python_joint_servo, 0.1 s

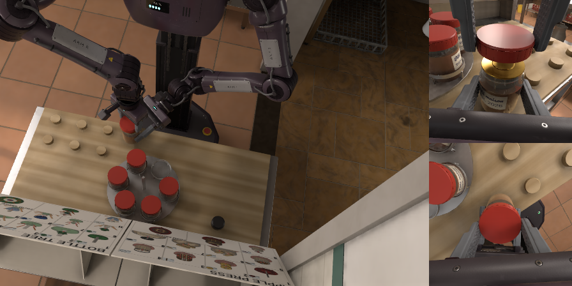R joints 101 19 -127 120 -56 -6 -143, 330 -75 1002, 0 0 -100, -52 -85 0, 59. L joints 23 29 -109 97 54 -17 -149, 328 -73 929, 72 -61 -34, -65 -76 -1, 57. Torso joints 904. Base. Camera 948 137 2227, -44 4 -90, -16 98 13
right.servo_j([1.765, 0.331, -2.218, 2.094, -0.976, -0.113, -2.493])
right.gripper.move(0.059)
left.servo_j([0.397, 0.508, -1.908, 1.700, 0.939, -0.297, -2.608])
left.gripper.move(0.057)
torso.move(0.904)
base.move(0.000, 0.000, 0.000)

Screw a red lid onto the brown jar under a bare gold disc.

right.servo_j([1.762, 0.332, -2.221, 2.097, -0.971, -0.124, -2.495])
right.gripper.move(0.045)
left.servo_j([0.397, 0.508, -1.908, 1.699, 0.939, -0.297, -2.606])
left.gripper.move(0.044)
